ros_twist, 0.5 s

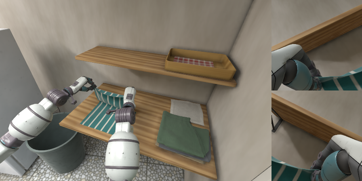R 886 -148 984, 74 17 -65, 66 4 75, 0, tips 22 47 154, 32 62 155, 6 61 155. L 887 146 986, 74 -19 -64, -65 5 -76, 0, tips 20 -49 154, 30 -64 155, 6 -63 154. Base. Camera 246 -394 1504, 78 26 -57, 33 -94 2

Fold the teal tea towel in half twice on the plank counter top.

right_twist: {linear: {x: 0.007, y: 0.000, z: 0.006}, angular: {x: 0.00, y: 0.00, z: 0.00}}
right_gripper: {position: 0.000}
right_thumb: {thumb_x: 0.000, thumb_y: 0.000, thumb_z: 0.000}
right_index: {index_x: 0.000, index_y: 0.000, index_z: 0.000}
right_middle: {middle_x: 0.000, middle_y: 0.000, middle_z: 0.000}
left_twist: {linear: {x: 0.006, y: -0.001, z: 0.007}, angular: {x: 0.00, y: 0.00, z: 0.00}}
left_gripper: {position: 0.000}
left_thumb: {thumb_x: 0.000, thumb_y: 0.000, thumb_z: 0.000}
left_index: {index_x: 0.000, index_y: 0.000, index_z: 0.000}
left_middle: {middle_x: 0.000, middle_y: 0.000, middle_z: 0.000}
cmd_vel: {linear: {x: 0.000, y: 0.000}, angular: {z: 0.000}}
